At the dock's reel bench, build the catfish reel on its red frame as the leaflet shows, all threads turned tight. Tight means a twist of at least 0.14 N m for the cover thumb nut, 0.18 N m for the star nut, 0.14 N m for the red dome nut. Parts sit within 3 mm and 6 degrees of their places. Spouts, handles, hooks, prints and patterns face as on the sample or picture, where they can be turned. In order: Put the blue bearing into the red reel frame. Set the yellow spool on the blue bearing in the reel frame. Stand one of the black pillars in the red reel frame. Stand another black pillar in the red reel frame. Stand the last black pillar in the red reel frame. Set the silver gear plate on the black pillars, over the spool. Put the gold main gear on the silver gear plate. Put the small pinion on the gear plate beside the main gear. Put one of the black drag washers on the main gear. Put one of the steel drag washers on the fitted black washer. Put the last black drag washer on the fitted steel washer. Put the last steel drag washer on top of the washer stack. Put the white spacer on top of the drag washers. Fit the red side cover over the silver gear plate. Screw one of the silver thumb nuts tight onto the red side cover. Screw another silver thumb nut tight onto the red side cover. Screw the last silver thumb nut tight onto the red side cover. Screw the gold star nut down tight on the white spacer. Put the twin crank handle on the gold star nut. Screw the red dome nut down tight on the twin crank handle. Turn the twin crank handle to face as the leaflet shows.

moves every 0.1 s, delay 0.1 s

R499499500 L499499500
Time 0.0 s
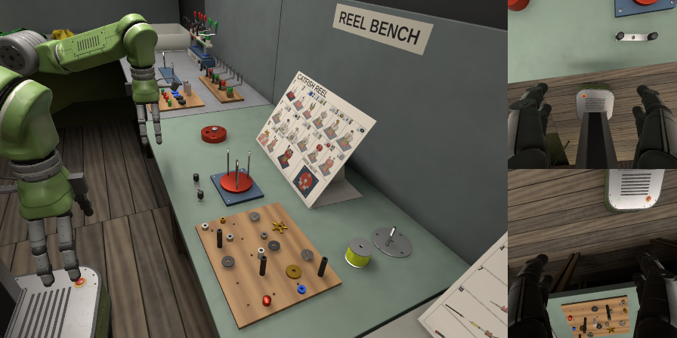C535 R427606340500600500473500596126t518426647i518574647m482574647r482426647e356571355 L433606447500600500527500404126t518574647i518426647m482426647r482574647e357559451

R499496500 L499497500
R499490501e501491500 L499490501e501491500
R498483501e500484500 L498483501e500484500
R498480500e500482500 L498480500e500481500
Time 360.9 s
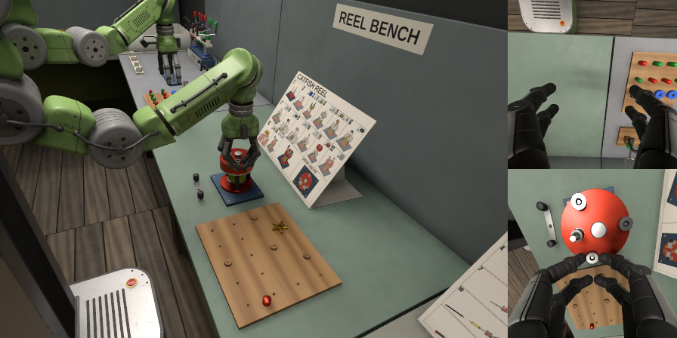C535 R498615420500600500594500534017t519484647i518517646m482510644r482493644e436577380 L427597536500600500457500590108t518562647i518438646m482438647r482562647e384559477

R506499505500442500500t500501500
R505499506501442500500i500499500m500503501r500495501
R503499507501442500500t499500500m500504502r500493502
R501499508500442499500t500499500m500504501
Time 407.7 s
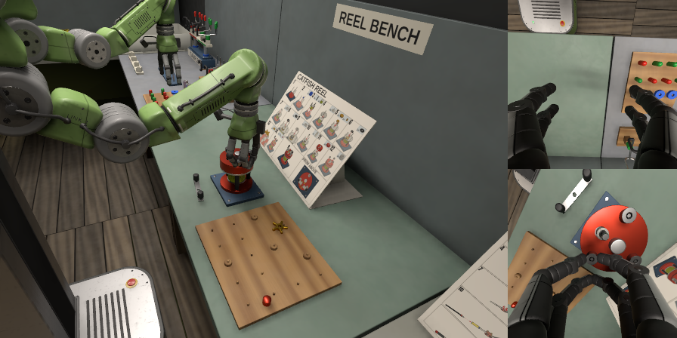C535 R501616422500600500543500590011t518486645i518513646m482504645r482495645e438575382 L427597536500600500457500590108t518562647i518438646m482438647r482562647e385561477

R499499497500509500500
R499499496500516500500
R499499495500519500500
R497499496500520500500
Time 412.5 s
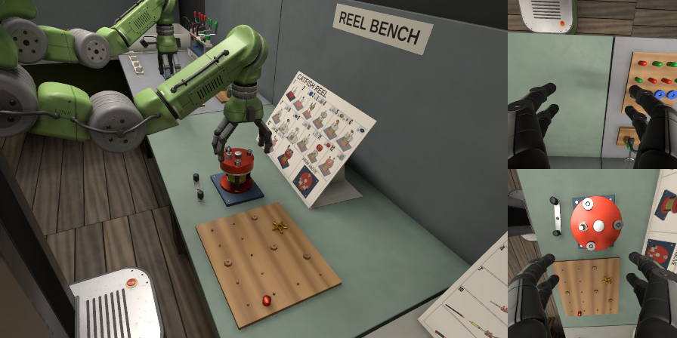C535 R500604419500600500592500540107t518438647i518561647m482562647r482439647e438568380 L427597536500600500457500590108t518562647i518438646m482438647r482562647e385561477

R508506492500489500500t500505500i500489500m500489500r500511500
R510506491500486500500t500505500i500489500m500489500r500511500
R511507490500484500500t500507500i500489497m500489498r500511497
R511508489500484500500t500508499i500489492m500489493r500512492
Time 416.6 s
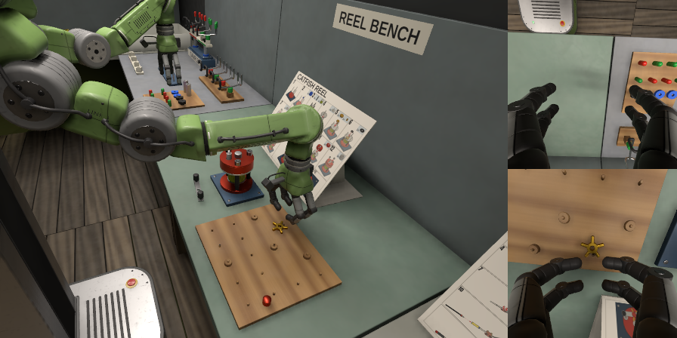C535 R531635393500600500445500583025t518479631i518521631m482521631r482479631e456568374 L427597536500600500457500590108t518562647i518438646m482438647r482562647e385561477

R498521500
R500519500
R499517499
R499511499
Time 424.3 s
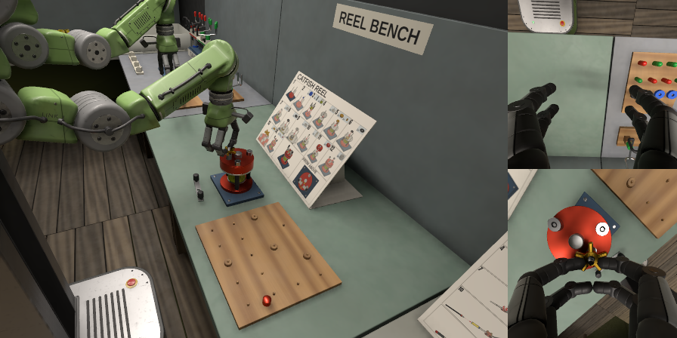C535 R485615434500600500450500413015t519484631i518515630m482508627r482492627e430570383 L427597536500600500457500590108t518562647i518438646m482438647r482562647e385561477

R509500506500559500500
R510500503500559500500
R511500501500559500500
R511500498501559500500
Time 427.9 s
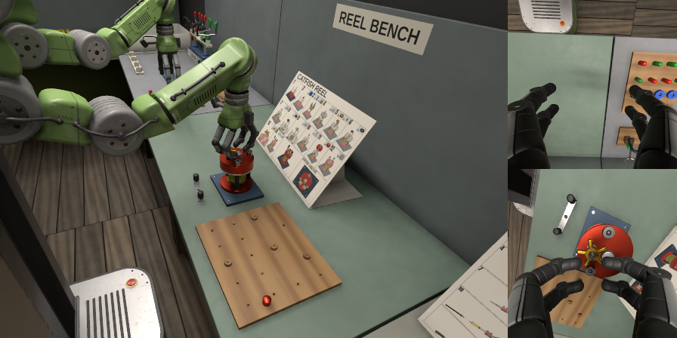C535 R495612428500600500557500582024t519479631i518520631m482520631r482480631e436571383 L427597536500600500457500590108t518562647i518438646m482438647r482562647e385561477

R501499511501444500500
R499499511500444500500
R497499510500445499500
R494499509501445499500
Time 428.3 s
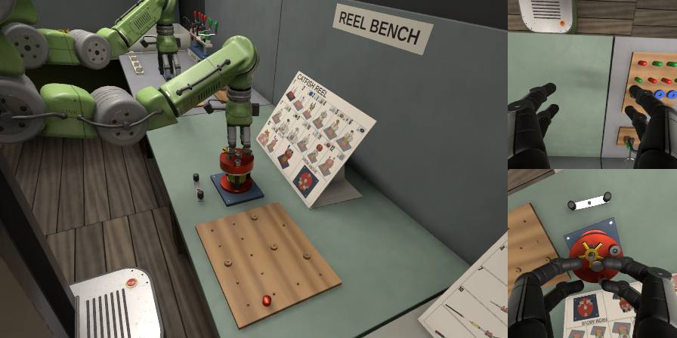C535 R496612433500600500478500598024t519480631i518520631m482520631r482480631e438567386 L427597536500600500457500590108t518562647i518438646m482438647r482562647e385561477

R491500508500445500500
R490499506500445500500
R489499504500445500500
R489500502500445500500
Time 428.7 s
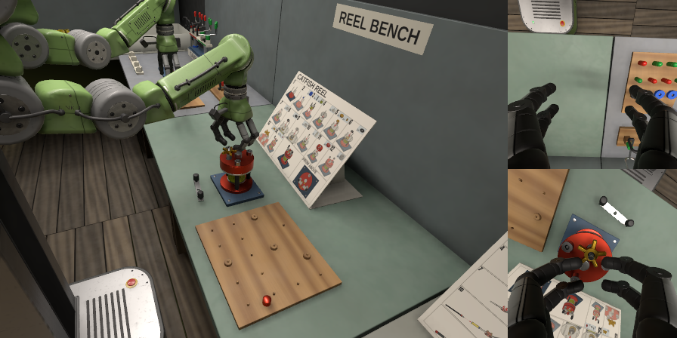C535 R493612437500600500414500550024t519480631i518520631m482520631r482480631e436564387 L427597536500600500457500590108t518562647i518438646m482438647r482562647e385561477

R488500500500445500500
R487499497500444500500
R488499495500445500500
R489500493500445500500
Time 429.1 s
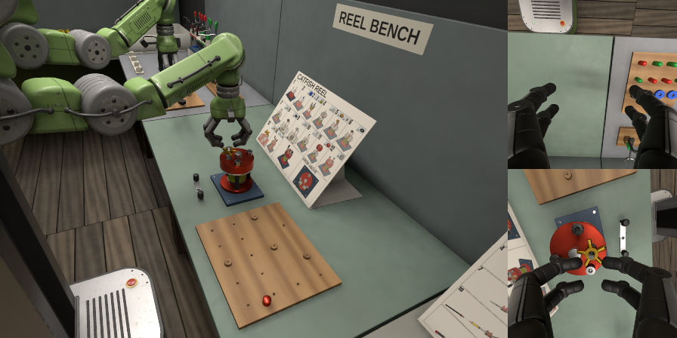C535 R488612437500600500405500470024t519480631i518520631m482520631r482480631e432562385 L427597536500600500457500590108t518562647i518438646m482438647r482562647e385561477

R491500490500445500500
R493499488500444500500
R495500488500445500500e495501493
R497500489500449500500e497505494
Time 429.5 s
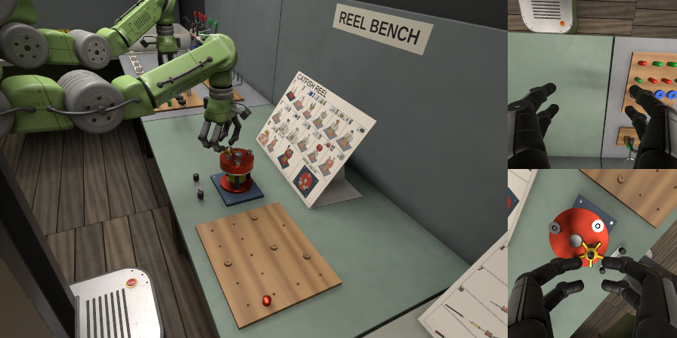C535 R484612434501600500457500410024t519480631i518520631m482520631r482480631e428559381 L427597536500600500457500590108t518562647i518438646m482438647r482562647e385561477

R499500492500467500500e499503497
Re501501500 Le501499500
hold
hold
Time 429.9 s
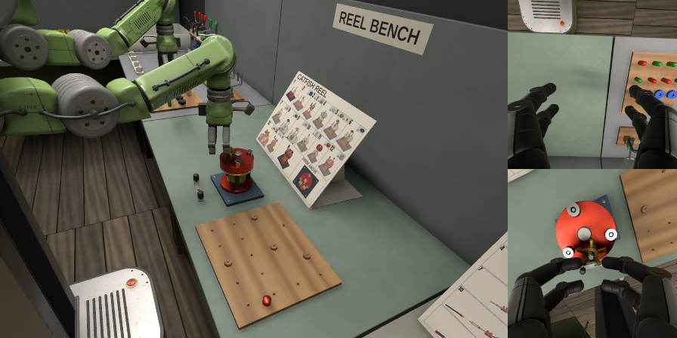C535 R484612431501600500506500400024t519480631i518520631m482520631r482480631e427560379 L427597536500600500457500590108t518562647i518438646m482438647r482562647e385561477

hold
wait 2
R499500498
hold
hold
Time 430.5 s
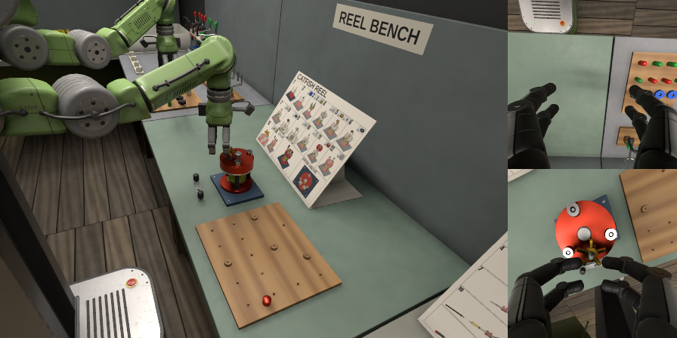C535 R484612431501600500505500400024t519480631i518520631m482520631r482480631e427560379 L427597536500600500457500590108t518562647i518438646m482438647r482562647e385561477

hold
R499502499
R499506499
R500508499
R500507499
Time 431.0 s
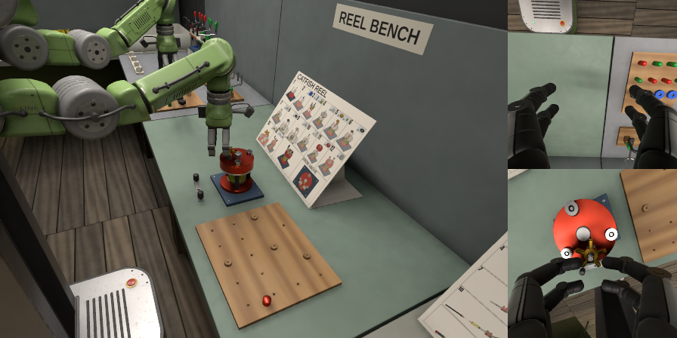C535 R484614431500600500505500400024t519480631i518520631m482520631r482480631e427561379 L427597536500600500457500590108t518562647i518438646m482438647r482562647e385561477

R500503500500503500500
R499501501500509500500
R500499505500527500500
R501499508500545500500
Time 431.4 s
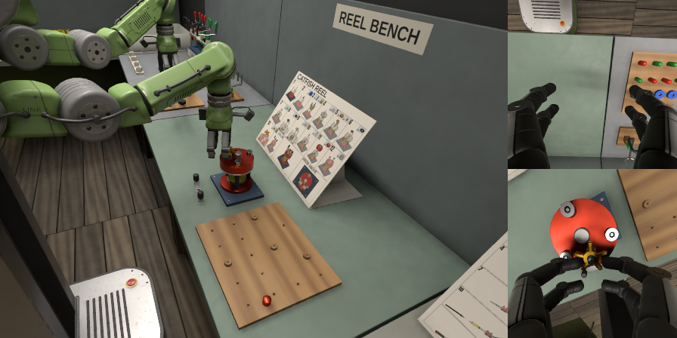C535 R484615431500600500494500400024t519480631i518520631m482520631r482480631e427562379 L427597536500600500457500590108t518562647i518438646m482438647r482562647e385561477

R504499510501554500500
R507499509501556500500
R508499507500556500500
R510499505500556500500
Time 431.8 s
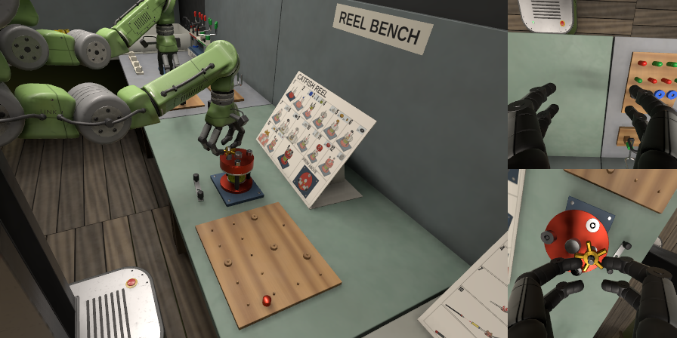C535 R486615436500600500425500434024t519480631i518520631m482520631r482480631e430566383 L427597536500600500457500590108t518562647i518438646m482438647r482562647e385561477

R511500503500556500500
R511499500500556500500
R511499497500556500500i500500499
R511500495500556500500
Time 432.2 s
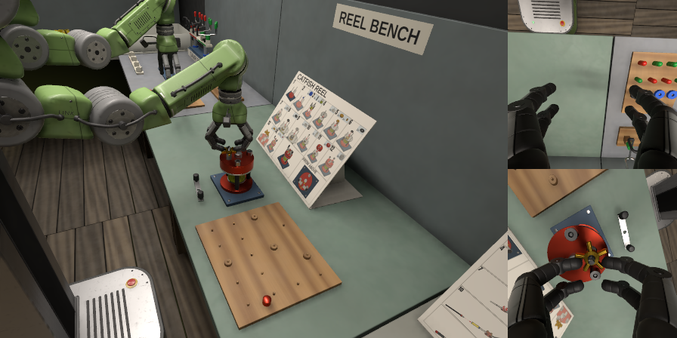C535 R491615438500600500401500512024t519480631i518520631m482520631r482480631e435568386 L427597536500600500457500590108t518562647i518438646m482438647r482562647e385561477

R510500493500556500500
R508499491500555499500t500499499e505503499
R506499489500556499500
R504499488501556500500
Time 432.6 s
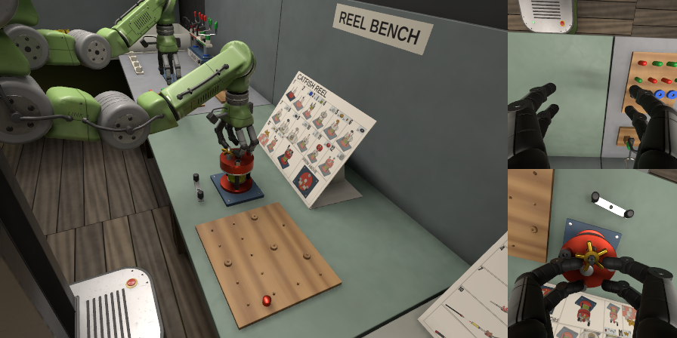C535 R495615435500600500442501581025t519479630i518521630m482520631r482480631e437571387 L427597536500600500457500590108t518562647i518438646m482438647r482562647e385561477

R502499487501556500500
R500499487500556500500
R498500487500555500500t499500501
R495500488500555500500
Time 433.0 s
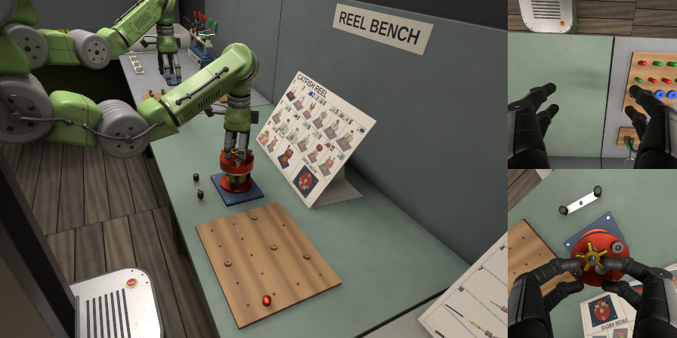C535 R496615430500600500522500598025t519479630i518521630m482520631r482480631e438575385 L427597536500600500457500590108t518562647i518438646m482438647r482562647e385561477

R493499489500556500500e495502494
R491499490500556500500i500500501
R489500492500556500500t500501500
R488501495500556501500t501501500i500499500
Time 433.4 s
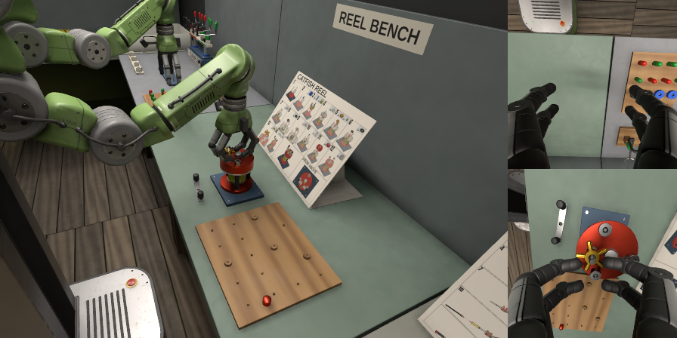C535 R493615426501600500587499550026t518479631i518521631m482520631r482480631e435577382 L427597536500600500457500590108t518562647i518438646m482438647r482562647e385561477

R488500497500555501500
R489499499500552500500
R493499500500533500500
Re498497498
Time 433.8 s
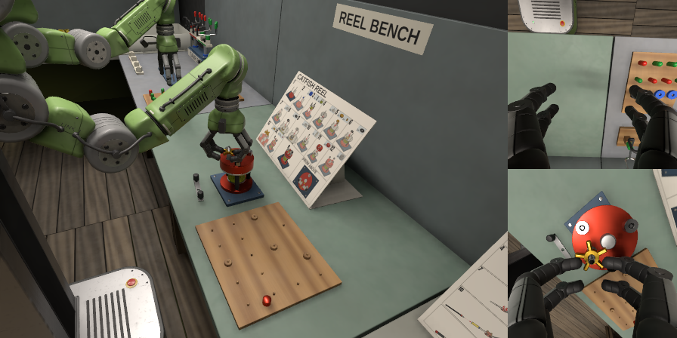C535 R489615425500600500597500475025t519480631i518521631m482520631r482480631e432581381 L427597536500600500457500590108t518562647i518438646m482438647r482562647e385561477

Ri500499500
R500500499500500500500
hold
R499499499
hold
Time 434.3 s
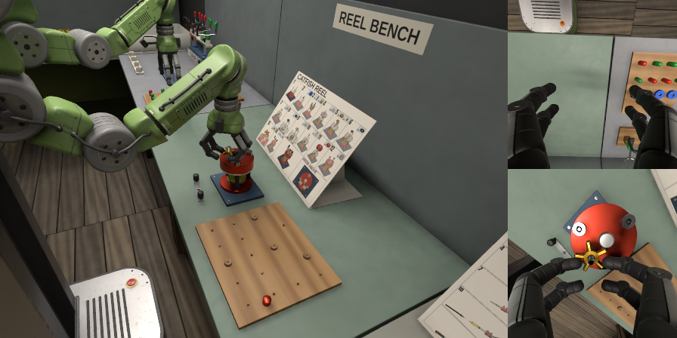C535 R488615425500600500596500471025t519480631i518521631m482520631r482480631e432580381 L427597536500600500457500590108t518562647i518438646m482438647r482562647e385561477

Rt500500499i500499499
hold
R500496499500498500500
R500493499500496500500
R500492498
R500492498500498500500
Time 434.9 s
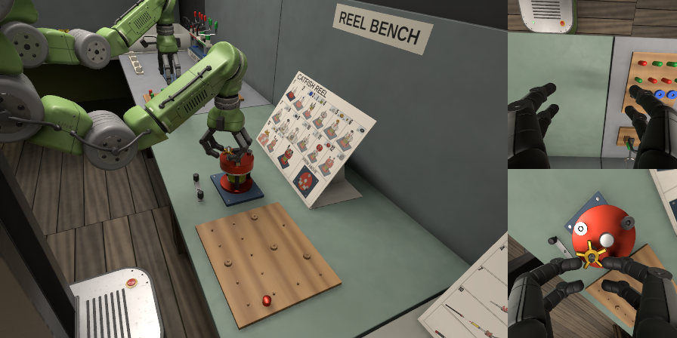C535 R489613425500600500597500475024t519480630i518520630m482520631r482480631e432579381 L427597536500600500457500590108t518562647i518438646m482438647r482562647e385561477

R500495499500496500500t500500501i500501501
R501498499501491500500
R505500498500473500500
R509499499500455499500
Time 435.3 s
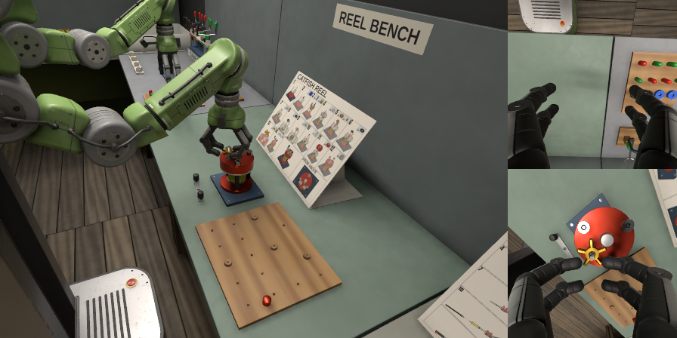C535 R489612425500600500599500486025t519480631i518520631m482520631r482480631e432577381 L427597536500600500457500590108t518562647i518438646m482438647r482562647e385561477

R511499501500446500500
R511499503500444500500
R509499506501444500500
R507499508501444500500
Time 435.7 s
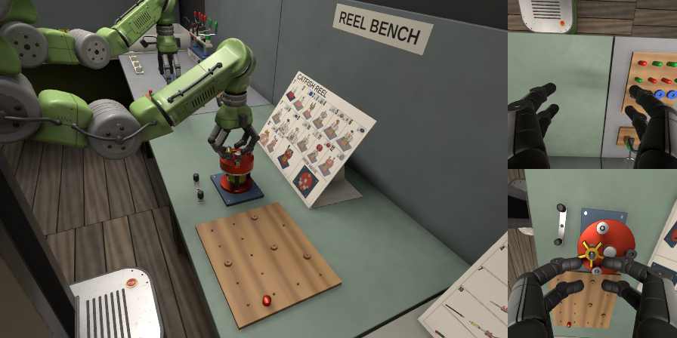C535 R494612426500600500579500561025t519480631i518521631m482520631r482480631e435573382 L427597536500600500457500590108t518562647i518438646m482438647r482562647e385561477

R506499509500444499500
R503499510500444499500
R501499510500445500500
R498499510500445500500
